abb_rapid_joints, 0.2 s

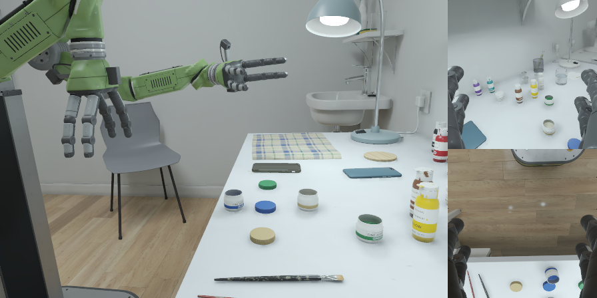R joints -8 -58 96 80 106 164 23, 354 -160 179, 0 0 -100, 0 100 0, 126, tips 18 -74 147, 18 74 147, -18 74 147, -18 -74 147. L joints 9 -25 68 56 96 -55 19, 652 100 281, 79 -62 0, -61 -78 -14, 126, tips 18 74 147, 18 -74 147, -18 -74 147, -18 74 147. Torso joints 672. Camera 692 -710 309, -17 95 -26, 98 17 -5
T_ROB_R: MoveAbsJ [-7.9,-58.1,96.1,80.2,105.5,164.3,23.4], vmax, fine, tool0;
T_ROB_R: g_MoveTo 126.1;
T_ROB_R: Set_thumb [18.4,-73.8,146.7];
T_ROB_R: Set_index [18.4,73.6,146.7];
T_ROB_R: Set_middle [-18.4,73.6,146.7];
T_ROB_R: Set_ring [-18.4,-73.6,146.7];
T_ROB_L: MoveAbsJ [8.7,-25.1,68.4,56.0,96.3,-55.3,19.3], vmax, fine, tool0;
T_ROB_L: g_MoveTo 126.1;
T_ROB_L: Set_thumb [18.4,74.0,146.6];
T_ROB_L: Set_index [18.4,-74.0,146.6];
T_ROB_L: Set_middle [-18.4,-74.0,146.6];
T_ROB_L: Set_ring [-18.4,74.1,146.5];
Set_torso [671.6];

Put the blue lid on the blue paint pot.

T_ROB_R: MoveAbsJ [-7.9,-58.1,96.1,80.2,105.5,164.2,23.4], vmax, fine, tool0;
T_ROB_L: MoveAbsJ [10.9,-22.5,67.6,54.4,96.5,-66.2,27.3], vmax, fine, tool0;
